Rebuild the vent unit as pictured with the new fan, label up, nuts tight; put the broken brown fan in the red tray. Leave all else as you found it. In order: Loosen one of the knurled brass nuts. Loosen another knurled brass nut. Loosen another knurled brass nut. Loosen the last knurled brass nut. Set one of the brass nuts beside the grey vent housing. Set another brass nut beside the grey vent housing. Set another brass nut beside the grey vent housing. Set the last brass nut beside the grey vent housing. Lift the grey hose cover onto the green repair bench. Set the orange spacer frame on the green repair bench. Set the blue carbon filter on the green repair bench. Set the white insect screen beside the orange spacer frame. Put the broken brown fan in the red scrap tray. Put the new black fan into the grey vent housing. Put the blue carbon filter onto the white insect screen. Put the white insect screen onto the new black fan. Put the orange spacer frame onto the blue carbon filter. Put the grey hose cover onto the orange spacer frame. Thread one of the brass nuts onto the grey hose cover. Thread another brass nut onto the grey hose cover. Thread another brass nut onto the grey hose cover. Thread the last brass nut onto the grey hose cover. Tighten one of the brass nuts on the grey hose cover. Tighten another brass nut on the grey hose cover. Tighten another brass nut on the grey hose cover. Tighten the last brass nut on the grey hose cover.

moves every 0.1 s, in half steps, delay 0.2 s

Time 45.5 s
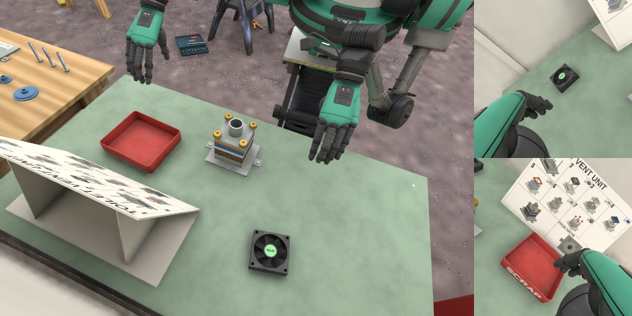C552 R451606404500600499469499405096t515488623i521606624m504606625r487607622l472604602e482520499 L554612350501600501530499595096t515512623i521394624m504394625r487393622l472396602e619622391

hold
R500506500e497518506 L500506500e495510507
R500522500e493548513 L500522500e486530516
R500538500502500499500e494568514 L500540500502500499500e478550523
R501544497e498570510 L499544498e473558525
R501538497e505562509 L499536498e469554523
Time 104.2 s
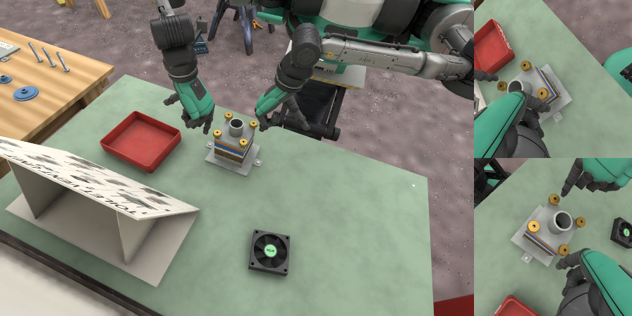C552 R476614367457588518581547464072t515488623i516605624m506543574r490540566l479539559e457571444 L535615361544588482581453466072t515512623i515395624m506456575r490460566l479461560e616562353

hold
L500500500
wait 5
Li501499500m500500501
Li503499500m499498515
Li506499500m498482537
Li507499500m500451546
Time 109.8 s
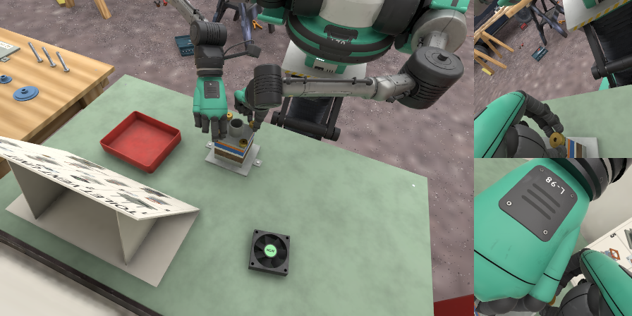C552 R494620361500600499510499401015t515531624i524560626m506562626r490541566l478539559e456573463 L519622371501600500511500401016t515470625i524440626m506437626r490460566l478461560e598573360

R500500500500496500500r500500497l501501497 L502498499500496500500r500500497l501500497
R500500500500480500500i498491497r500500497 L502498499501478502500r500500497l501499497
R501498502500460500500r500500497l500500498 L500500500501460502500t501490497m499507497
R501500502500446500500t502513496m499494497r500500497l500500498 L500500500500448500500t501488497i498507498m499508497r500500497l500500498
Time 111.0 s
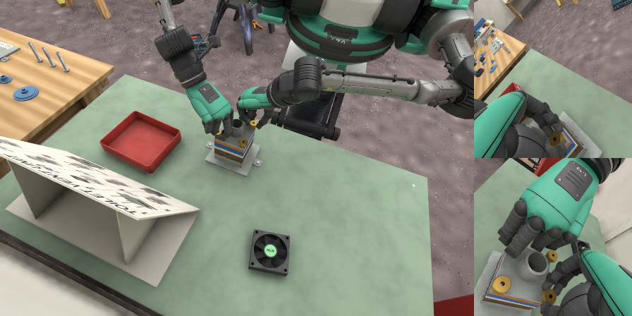C552 R494620361500600499580499440013t514532624i525559626m506561625r490542556l478542551e456573456 L519621371500600500580500440014t516468624i524441625m507438625r490459557l478459552e619571352

R501484502t503512497i498492497m500495498 L503484501t500491497i499506498m499506497r499499499
R500478500 L501478502t500490497r499498499
R500476500 L500476500t500490497
R501484502 L500484500i499505499m500505498
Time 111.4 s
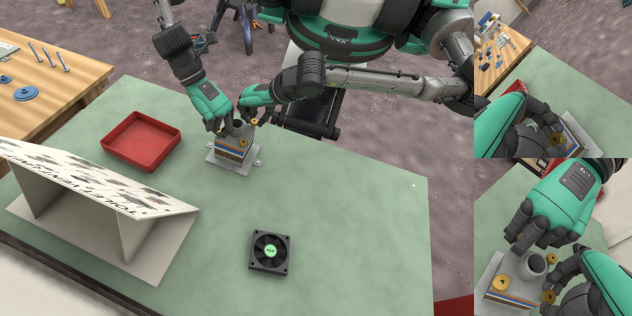C552 R494617361499600499581500441014t515531625i525559626m506561625r490543556l478542551e456573455 L519618371500600500581500442014t515469624i524441625m506439625r490458556l478458551e620569352

hold
Rt501513496
R500500500
R497500504500498500500 L504500500500498500500
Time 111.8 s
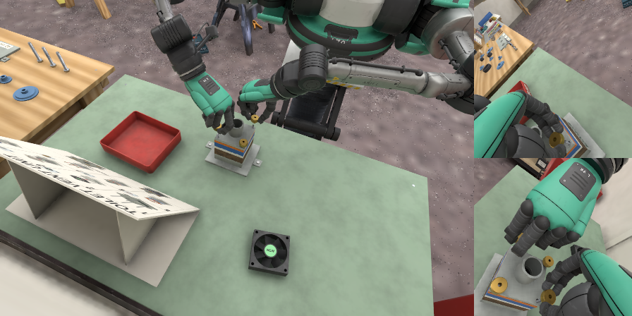C552 R494615361499600499581500441014t515531625i525559626m506561625r490543556l478542551e456573455 L519616371500600500581500441014t515469624i524441625m506439625r490457556l478458551e620569352

R484498522500492500500 L523498493500490500500e529490494
R469498545500484500500 L546498485502482499500e554484492
R454504569499472498500 L568508479502472499500
R448516578501468497500t502514496i498491497 L577526474502468499500t501489497i499506498
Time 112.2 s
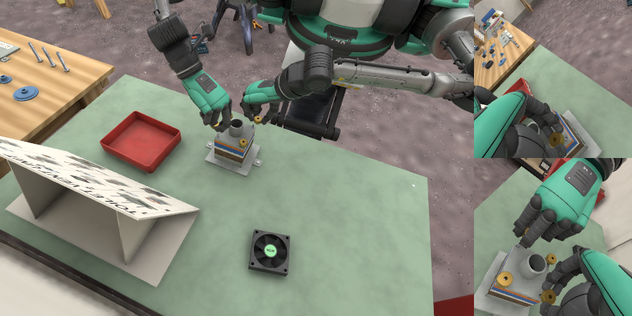C552 R492615365499600499583500444014t515532624i525559626m506561625r490543556l478542551e456573457 L522616369500600500584500446014t515469624i524441625m506439625r490457556l478458551e623568351

R459552560502478499500t503516495i497490497m499494497 L558562481502478499500t501487496i499507498m500506498
R474588532t503518494i497489496m499493497 L530592489t501485495i498508497m500507497e530532501
R483606511t502515495i498490496m500494497 L512600494t501487496i498506498m500507498
R488598504t502513496i498490497m500495498 L504590495499500498500t501489497i499506498m500506498
